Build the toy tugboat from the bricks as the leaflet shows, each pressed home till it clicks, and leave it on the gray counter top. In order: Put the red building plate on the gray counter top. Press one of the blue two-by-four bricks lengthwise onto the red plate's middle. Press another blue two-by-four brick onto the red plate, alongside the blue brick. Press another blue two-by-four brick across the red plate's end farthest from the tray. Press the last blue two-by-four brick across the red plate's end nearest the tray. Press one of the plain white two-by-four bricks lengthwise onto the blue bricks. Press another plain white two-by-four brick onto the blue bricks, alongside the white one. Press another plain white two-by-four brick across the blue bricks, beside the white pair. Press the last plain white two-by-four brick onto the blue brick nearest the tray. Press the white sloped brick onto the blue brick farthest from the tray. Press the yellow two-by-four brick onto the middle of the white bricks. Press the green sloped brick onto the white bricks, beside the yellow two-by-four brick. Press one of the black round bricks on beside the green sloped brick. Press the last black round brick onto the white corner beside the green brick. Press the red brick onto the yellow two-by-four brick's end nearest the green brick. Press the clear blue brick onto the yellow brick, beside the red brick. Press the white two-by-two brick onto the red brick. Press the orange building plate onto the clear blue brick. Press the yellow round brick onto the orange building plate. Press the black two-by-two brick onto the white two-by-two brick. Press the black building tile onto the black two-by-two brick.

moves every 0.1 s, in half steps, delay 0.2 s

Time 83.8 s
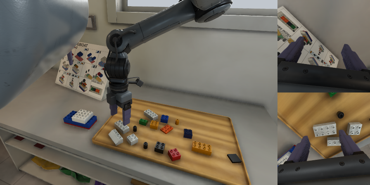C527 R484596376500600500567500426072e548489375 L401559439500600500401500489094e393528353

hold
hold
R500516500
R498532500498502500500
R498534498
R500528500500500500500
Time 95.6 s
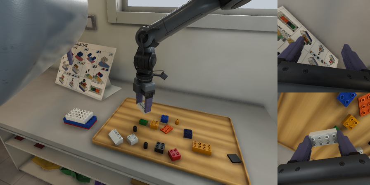C527 R500591394500600500541500409062e557481371 L401559439500600500401500489094e393528353

R412492481500538500500
R412492481500538500500
R414490481500538500500
R414490481500538502500
R414494481500538502500
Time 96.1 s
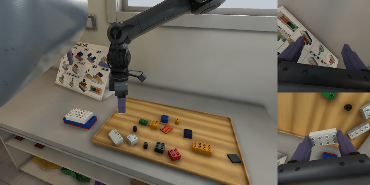C527 R478589389500600500509500400062e540485380 L401559439500600500401500489094e393528353

R418498481500536500500e427516521
R425504484500534500500e427514517
R437510486500528500500
R459520491500518500500
R480524495500508500500
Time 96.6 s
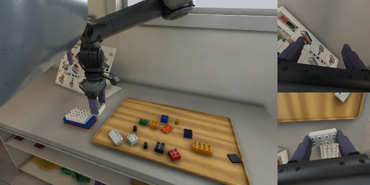C527 R456588384500600500476500403062e521490385 L401559439500600500401500489094e393528353

R494516499
hold
hold
R500500500500502500500
hold
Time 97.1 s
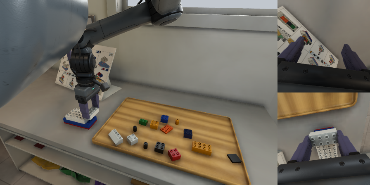C527 R452592383500600500470500405062e518493384 L401559439500600500401500489094e393528353

hold
R502506500
R502512500
R500514500
R500514500
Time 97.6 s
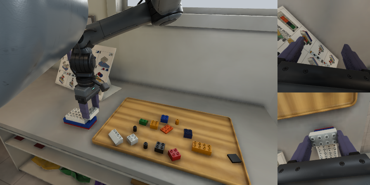C527 R452593383500600500469500405062e518494384 L401559439500600500401500489094e393528353

R500516500
R498516500
R498514500
R500510500
R500508500
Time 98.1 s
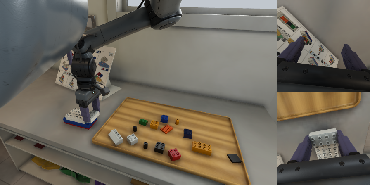C527 R452597383500600500469500405062e517496384 L401559439500600500401500489094e393528353

R500506500
R500506500
hold
R500504500
hold
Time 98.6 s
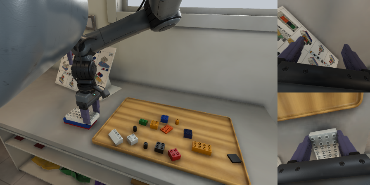C527 R452599383500600500470500405062e517497383 L401559439500600500401500489094e393528353

hold
R500514498
R501522496
R501520496
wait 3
R500510498
R500502500500500500510
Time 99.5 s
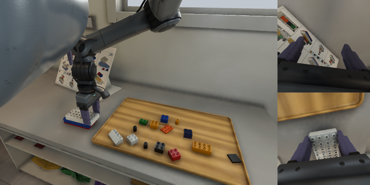C527 R452600383500600500470500405062e517498383 L401559440500600500401500489094e393528353

R500500500500500500507
hold
hold
hold
hold
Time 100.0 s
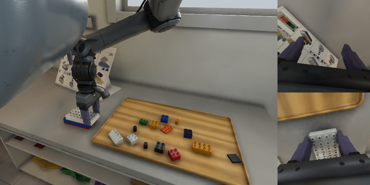C527 R452600383500600500470500405069e517498383 L401559439500600500401500489094e393528353

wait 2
R502478498500498500500
R504458497500496500500e511470507
R518458488500484500500
R531468476500470500500
R538480469500462500500
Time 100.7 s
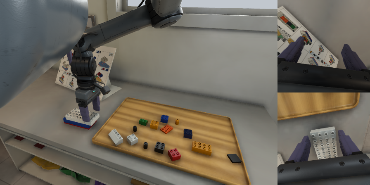C527 R454592381500600500478500402069e520493384 L401559439500600500401500489094e393528353

R540490469500462500500
R540496469500462500500
R541500467498462500503
R538502469498462500500
R538502469500462500500
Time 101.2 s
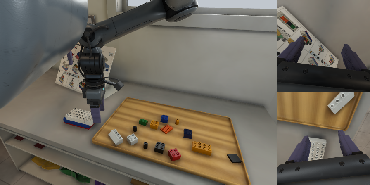C527 R464590373500600500511500401069e530489383 L401559439500600500401500489094e393528353

R538504469500462500500e529490492
R540508469500464500500
R538510471500464500500
R536516470500464500500
R527526477500474500500
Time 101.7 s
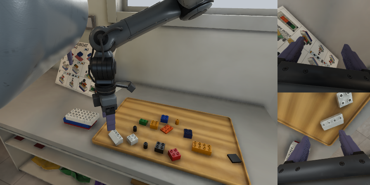C527 R476592364500600500549500413072e539488380 L401559439500600500401500489094e393528353

R518530486500484500500
R507520495
R502506498
hold
hold
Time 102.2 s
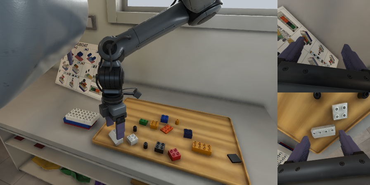C527 R479597361500600500558500418072e542491378 L401559439500600500401500489094e393528353

R500516500
R500530500
R500534500
R500528500
R500516500
hold
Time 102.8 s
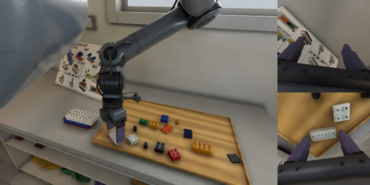C527 R480603361500600500557500418072e542495377 L401559439500600500401500489094e393528353

R500500502
R500500502500500500477
hold
hold
hold
hold
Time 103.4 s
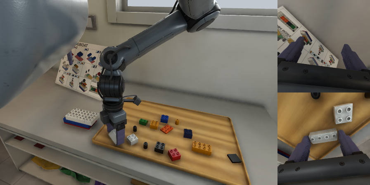C527 R480604361500600500557500418063e541495377 L401559439500600500401500489094e393528353

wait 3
R500478500e495482505
R496456501500502500500
R474444515500512500500
R448444530500524500500
R428458539500530498500
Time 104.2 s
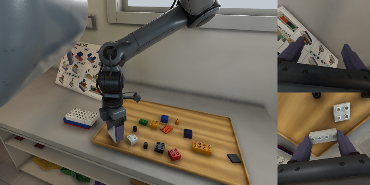C527 R479598362500600500556500417062e540490379 L401559439500600500401500489094e393528353

R420478544498534498500
R418488544500538500500
R420490544500538500500e427500517
R420492544500536500500e428502513
R418492546502536500500e428504509
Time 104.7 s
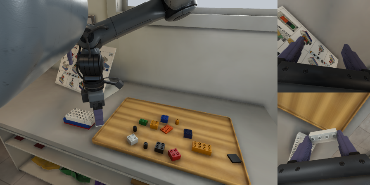C527 R458589373500600500527500404062e521489385 L401559439500600500401500489094e393528353

R418492544502538502500e427504505
R420492544500538500500
R422494544500536500500
R424498543502534500500
R435506536502530500500
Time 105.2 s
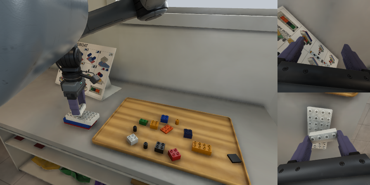C527 R433587386500600499488499401062e501490385 L401559439500600500401500489094e393527353

R446514529502524502500
R467522518500514502500
R485526508500506500500
R496518503
hold
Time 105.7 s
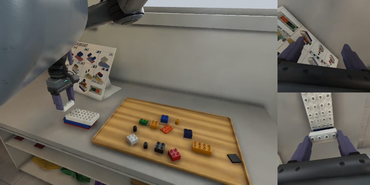C527 R421591392500600500470500405062e488494382 L401559439500600500401500489094e393527353

R500500500500500500500
hold
R500500500
R500504500
R500510500
R500514500
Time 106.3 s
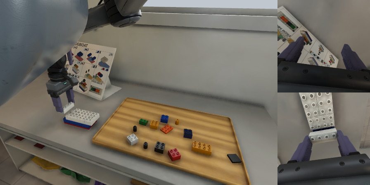C527 R421592393500600500470500405062e487495382 L401559439500600500401500489094e393527353

R500516500
R500516500
R502516500
R502514500
R500512500
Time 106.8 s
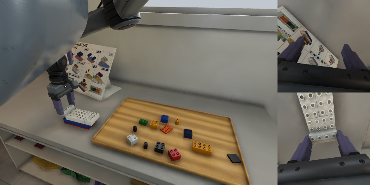C527 R421596393500600500470500405062e487497381 L401559439500600500401500489094e393527353

R500508500
R500506500
R502506500
hold
hold
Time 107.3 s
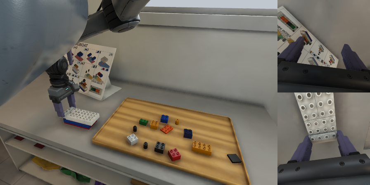C527 R421599393500600500470500405062e486498381 L401559439500600500401500489094e393527353

R504514499
R506524497
hold
R507518495
hold
hold
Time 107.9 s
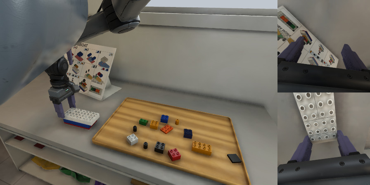C527 R421600393500600500470500405062e487499381 L401559440500600500401500489094e393527353

R504510499
R502502500500502500510
R500500500500502498507
hold
R500500500500500500500
hold
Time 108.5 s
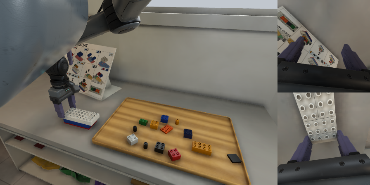C527 R421600393500600500469500405065e486499381 L401559439500600500401500489094e393528353

hold
hold
hold
hold
R500480500
R506462499500498500500e515474512
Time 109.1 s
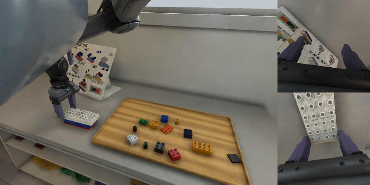C527 R421599393500600500469500405069e486499381 L401559439500600500401500489094e393527353

R535456490500488500500e544466520
R567462478500478500500
R588476471500472500500
R595490470500470500500
R597500468498468500500
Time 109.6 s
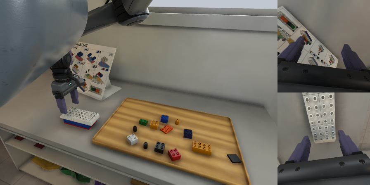C527 R431590390500600501480500402069e501492385 L401559439500600500401500489094e393528353

R599502468498468500500e589482497
R599500468500468500500
R599500468500468498500
R597502468498468498500
R597502468498468500500
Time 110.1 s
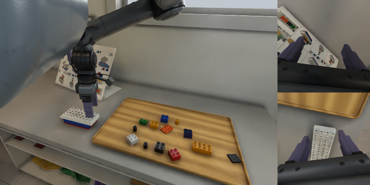C527 R461590380500600500514500401069e527488384 L401559439500600500401500489094e393528353

R597502468500470500500
R597502468500470500500e590482459
R597500468500468500500e587478453
R597500470500468500503
R599502468500468500500
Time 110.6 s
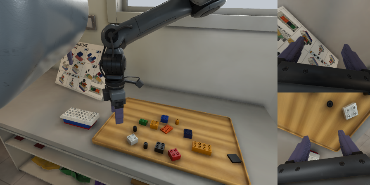C527 R485590373500600500540500408069e552484374 L401559439500600500401500489094e393527353

R599500468500468500500
R597500468500468500500
R597502468500468500500e578494397
R597502468500468498500e575496389
R597502468498468500500e563494383
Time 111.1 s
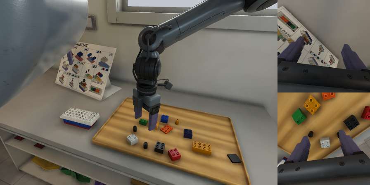C527 R515590363500600500568501427072e577481350 L401559439500600500401500489094e393528353

R597500470500468500500e552488380
R599500470500468500500e539486382
R595502468500470498500e528486391
R591504469500470498500
R582510474500472500500
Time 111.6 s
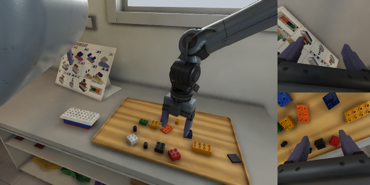C527 R540590356500600500585500447072e590478318 L401559439500600500401500489094e393528353

R571518479500476500500
R548526486500484500500
R525530491500492500500
R510520497500496500500
hold
